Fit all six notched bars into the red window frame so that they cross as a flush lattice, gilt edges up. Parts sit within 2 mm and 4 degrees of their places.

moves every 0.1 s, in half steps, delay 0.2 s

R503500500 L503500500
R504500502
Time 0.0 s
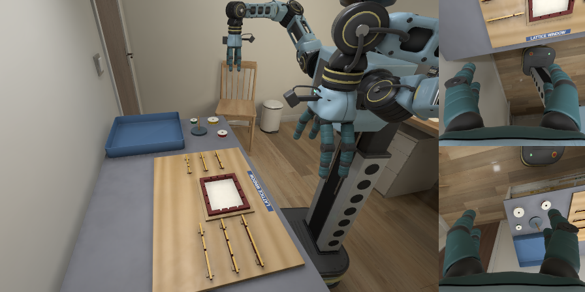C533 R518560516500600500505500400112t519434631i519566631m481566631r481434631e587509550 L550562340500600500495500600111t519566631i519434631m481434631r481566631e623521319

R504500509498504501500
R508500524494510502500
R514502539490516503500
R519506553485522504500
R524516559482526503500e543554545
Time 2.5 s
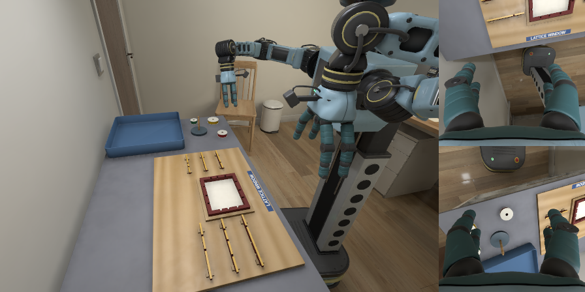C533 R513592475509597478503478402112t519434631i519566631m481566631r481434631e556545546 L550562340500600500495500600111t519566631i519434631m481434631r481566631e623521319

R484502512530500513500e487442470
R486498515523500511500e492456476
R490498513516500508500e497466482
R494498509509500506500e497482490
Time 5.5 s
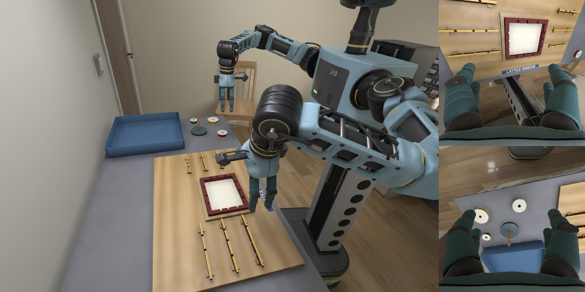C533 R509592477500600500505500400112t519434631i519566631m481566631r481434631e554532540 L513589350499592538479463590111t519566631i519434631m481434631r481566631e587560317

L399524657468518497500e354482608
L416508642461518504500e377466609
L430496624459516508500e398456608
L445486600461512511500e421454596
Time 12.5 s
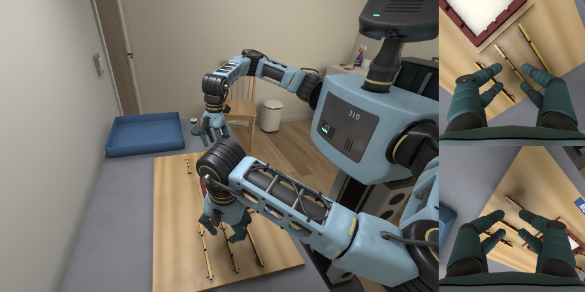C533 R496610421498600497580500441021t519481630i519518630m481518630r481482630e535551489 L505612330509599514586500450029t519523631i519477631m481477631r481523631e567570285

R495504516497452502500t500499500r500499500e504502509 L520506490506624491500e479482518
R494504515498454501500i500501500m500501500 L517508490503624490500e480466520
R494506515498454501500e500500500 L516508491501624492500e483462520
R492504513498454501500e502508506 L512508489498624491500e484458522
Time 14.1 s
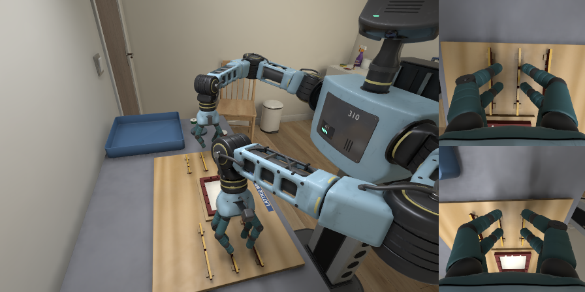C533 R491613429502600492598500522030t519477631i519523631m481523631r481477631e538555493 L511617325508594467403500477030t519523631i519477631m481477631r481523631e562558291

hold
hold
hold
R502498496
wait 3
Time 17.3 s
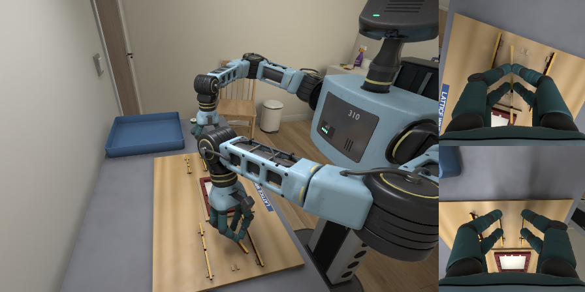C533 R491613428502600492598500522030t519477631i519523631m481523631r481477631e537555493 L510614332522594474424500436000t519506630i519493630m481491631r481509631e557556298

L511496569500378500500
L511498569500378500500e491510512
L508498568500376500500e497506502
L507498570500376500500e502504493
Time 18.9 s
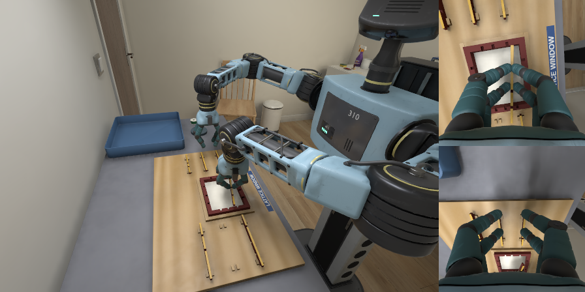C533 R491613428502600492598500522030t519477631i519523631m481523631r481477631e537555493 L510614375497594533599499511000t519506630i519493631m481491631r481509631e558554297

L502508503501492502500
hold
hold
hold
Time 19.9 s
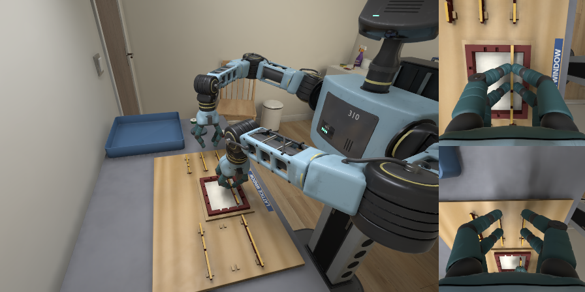C533 R491613428502600492598500522030t519477631i519523631m481523631r481477631e537555493 L509617377492594533597500523000t519506630i519493631m481491631r481509631e558554297

L504504499
L503502498
hold
L504500495
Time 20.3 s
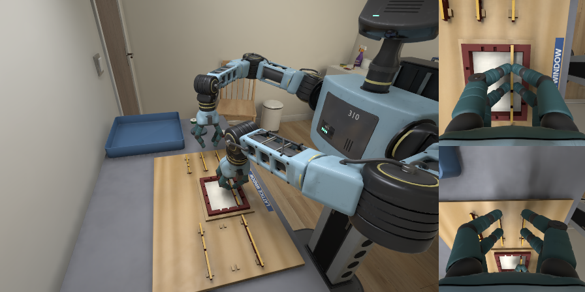C533 R491613428502600492598500522030t519477631i519523631m481523631r481477631e537555493 L510618377493594533597499523000t519506630i519493631m481491631r481509631e558554298

hold
L504500495
hold
L502500496
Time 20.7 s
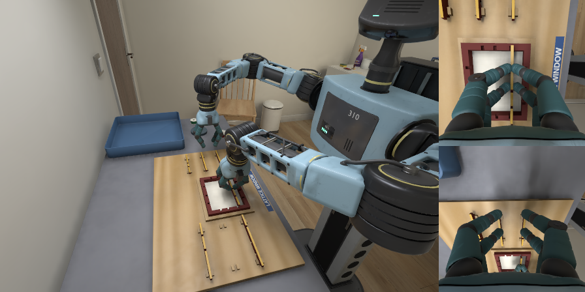C533 R491613428502600492598500522030t519477631i519523631m481523631r481477631e537555493 L510619377493594533597499523000t519506630i519493631m481491631r481509631e558555297

L503502498
L503502500
L501502502
L501502502
hold
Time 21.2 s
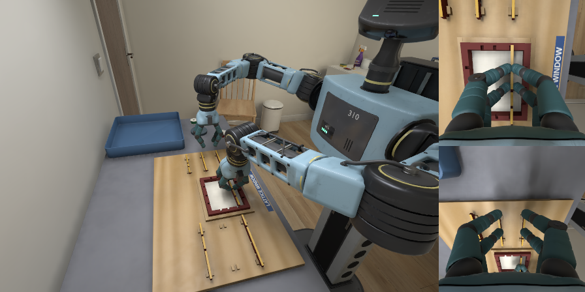C533 R491613428502600492598500522030t519477631i519523631m481523631r481477631e537555493 L510619377493594533597499523000t519506630i519493631m481491631r481509631e558555297

hold
hold
L502502499
L502504499
L499506498
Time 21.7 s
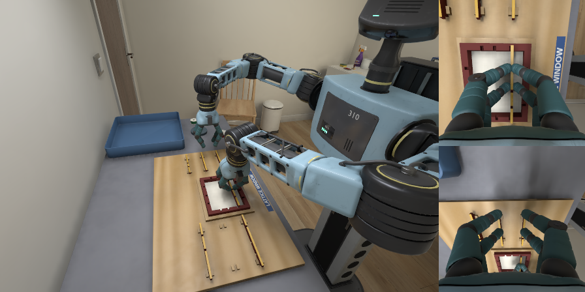C533 R491613428502600492598500522030t519477631i519523631m481523631r481477631e537555493 L510619377493594533597499523000t519506630i519493631m481491631r481509631e558555298

hold
L499502498
L499502498m500504499
L496502498
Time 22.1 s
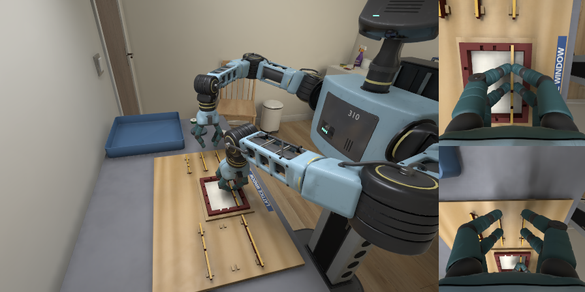C533 R491613428502600492598500522030t519477631i519523631m481523631r481477631e537555493 L510620377493594533597499523000t519506630i519493631m481492630r481509630e558555298

Lt500495498i500508496m500509496r500490496
L499500498t500488494i500519490m500520490r500479490
Lt500481489i500528481m500529481r500470481
Li500527482m500528482
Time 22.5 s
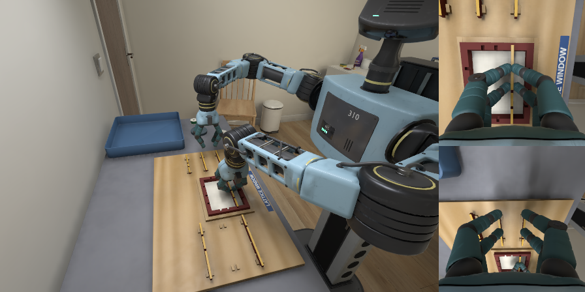C533 R491613428502600492598500522030t519477631i519523631m481523631r481477631e537555493 L509620377493594533597499523000t519505630i519494630m481492630r481509630e557556298

L502500499t500483490
L503502500
L506502501
hold
L507502500
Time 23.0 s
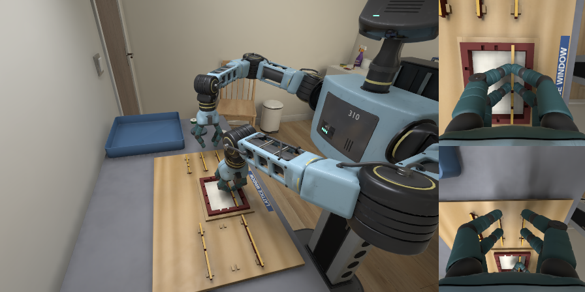C533 R491613428502600492598500522030t519477631i519523631m481523631r481477631e537555493 L509621377493594533597499523000t519504629i519495630m481494630r481508630e557556298

L507500500
L507500500
hold
Lr500471482
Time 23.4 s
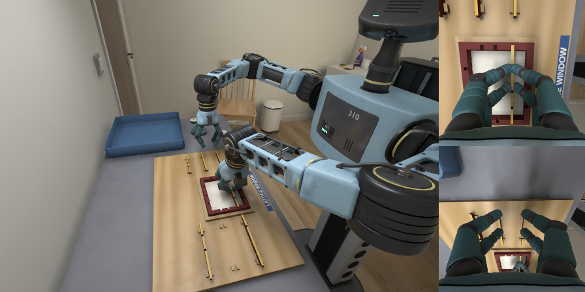C533 R491613428502600492598500522030t519477631i519523631m481523631r481477631e537555493 L509621377493594533597499523000t519504629i519495630m481493630r481508630e557556298

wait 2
L502502499t500486491i500523485m500525484r500474484
Lt500495496i500511493m500514492r500486492
Lt500507501i500496500m500500499r500500499
Lt500510502i500490502m500494501r500505501
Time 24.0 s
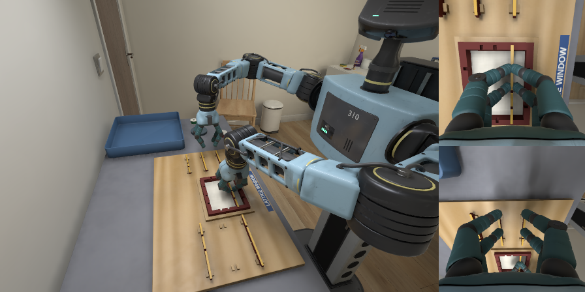C533 R491613428502600492598500522030t519477631i519523631m481523631r481477631e537555493 L509621377493594533597499523000t519505629i519495629m481492630r481508630e557556298

L500494497m500494501r500505501
L502490499m500495501r500505501
L502484499t500501500i500498500r500502500
L502478499498504501500m500499500e501486502
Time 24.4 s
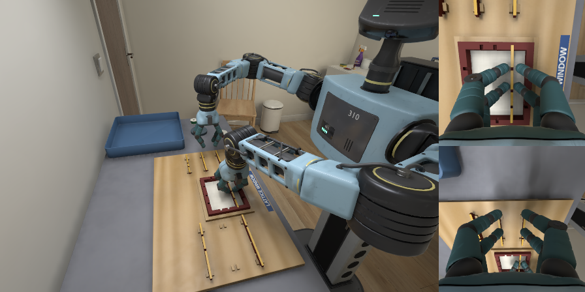C533 R491613428502600492598500522030t519477631i519523631m481523631r481477631e537555493 L509621377493594533597499523012t519515631i519486631m481487631r481513631e558556298

L504470492498518501500m500501500e503484500
L509464481496538501500t500499500
L513466463493572500500i500501500
L518472447488602501500
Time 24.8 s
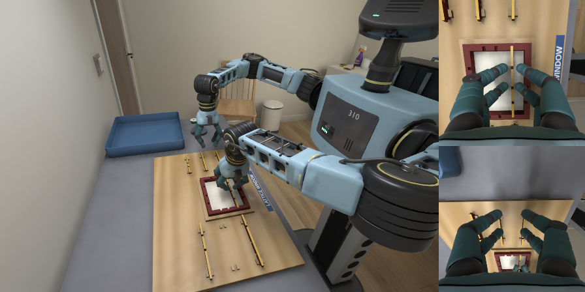C533 R491613428502600492598500522030t519477631i519523631m481523631r481477631e537555493 L509617376494594532598500518012t519514631i519486631m481486631r481513631e558554298

R495500494504498502500 L523478433487626502500t500499500
R489502488510498503500 L526484424484640505500e498504501
R477504475519498506500 L525490417486646508500e500496500
R464508465529500506500 L525492412487650510500
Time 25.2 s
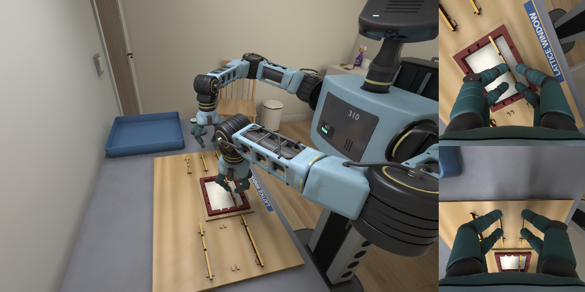C533 R490613428502600493597500522030t519477631i519523631m481523631r481477631e537555493 L512613368509596525593501463010t519513631i519487631m481487631r481513631e558555297

R454510455537500510500 L522494409490650513500
R449510448541500512500 L520494406492650516500
R448510446541500512500 L516494404495648516500e533500458
R450510450540498510500 L510494403497648517500e543498451
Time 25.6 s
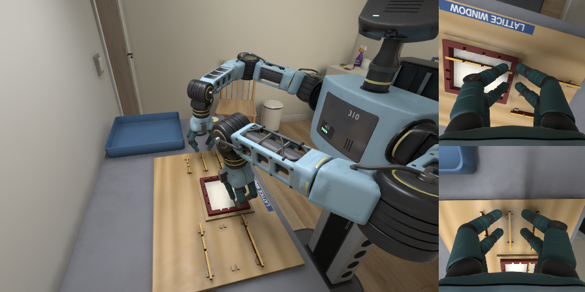C533 R483615422498599512597499523030t519477631i519523631m481523631r481477631e528553478 L516612352515599505525501403010t519513631i519487631m481487631r481513631e561555293

R460506460533498511500 L506494404502650516500e551502445
R473504470524498509500 L501494404506648515500e557508443
L498494410508646514500e556510448
R495500494 L495494416508636511500
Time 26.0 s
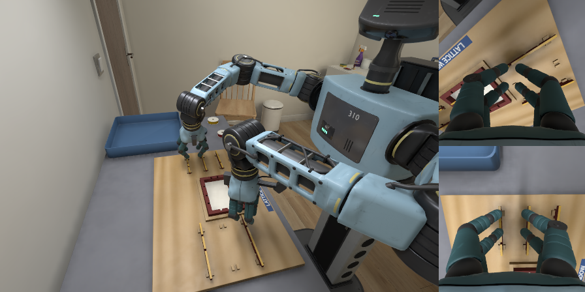C533 R475616415493595531597499523030t519477631i519523631m481523631r481477631e523552461 L517611336506600498446501416010t519513631i519487631m481487631r481513631e569555284

L494494435509612508500
L495496454506582505500
L498496474504550502500
hold
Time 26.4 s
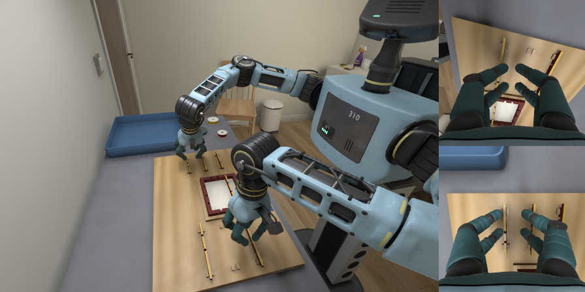C533 R474617415492594533597500524030t519477631i519523631m481523631r481477631e523552458 L516610325500600501407500463010t519513631i519487631m481487631r481513631e576557278

hold
hold
hold
hold
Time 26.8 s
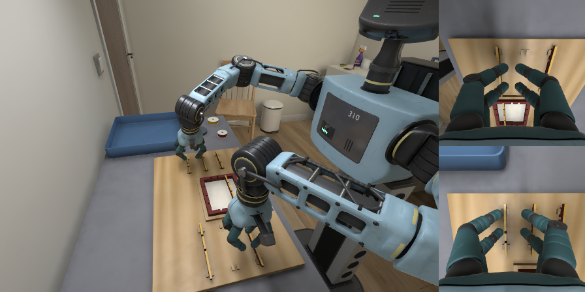C533 R474617415492594533597500524030t519477631i519523631m481523631r481477631e523552458 L515610323500600502402500478010t519513631i519487631m481487631r481513631e578558277

hold
hold
R501500502
R501500504
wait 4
R494508499500502500500t500505500i500495500m500495500r500505500
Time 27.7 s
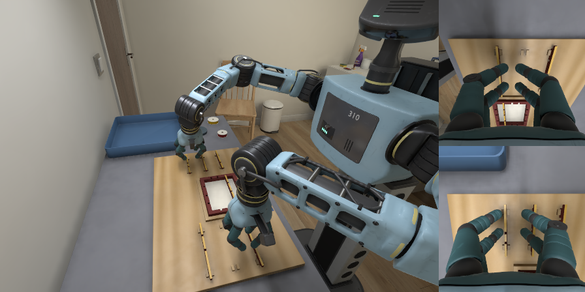C533 R474617415492594533597500524030t519477631i519523631m481523631r481477631e523552459 L515610323500600502402500478010t519513631i519487631m481487631r481513631e578558277

R486516498
R482522496t500505500i500495500m500495500r500505500
R485524496t500505500i500494500m500494500r500505500
R492522499t500505500i500495500m500495500r500505500
R497516500t500505500i500495500m500495500r500505500
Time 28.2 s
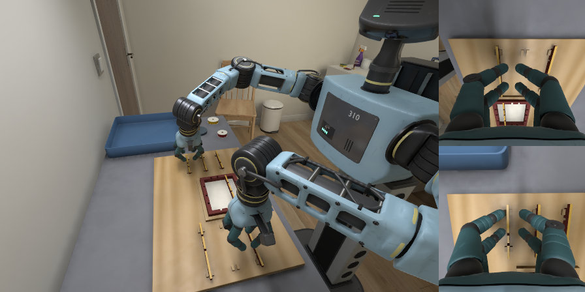C533 R472619414492594533597500523021t519482631i519519631m481519631r481481631e522554457 L515610323500600502402500478010t519513631i519487631m481487631r481513631e578558277

R500510500t500505500i500494500m500494500r500505500
Rt500505500i500495500m500495500r500505500
Rt500505500i500494500m500494500r500505500
Rt500505500i500494500m500494500r500505500
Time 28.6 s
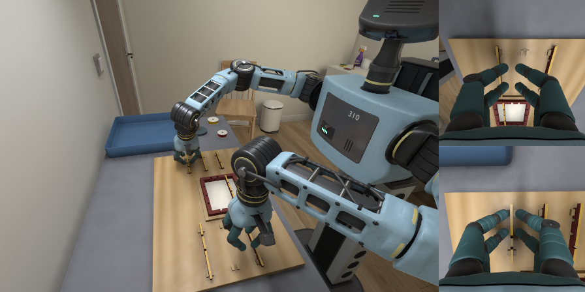C533 R471622414492594533597500523008t519488631i519512631m481512631r481487631e522555455 L515610323500600502402500478010t519513631i519487631m481487631r481513631e578558277

Rt500505500i500495500m500494500r500505500
Rt500502499i500496498m500495498r500505498
R501498502t500502498i500495497m500493496r500506497
R501494502i500496497m500495497r500505497
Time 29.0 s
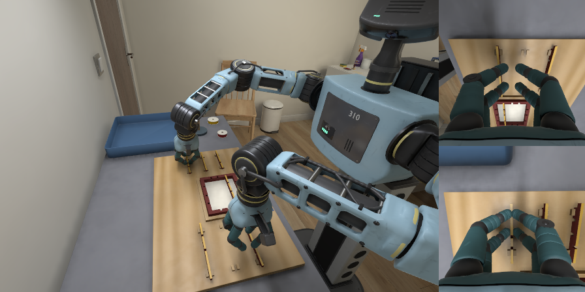C533 R471622414492594533597500523000t519494632i519507632m481509632r481490632e522556455 L515610323500600502402500478010t519513631i519487631m481487631r481513631e578558277

R501488502
R503480500
R508470494500506500500
R518462484500516500500
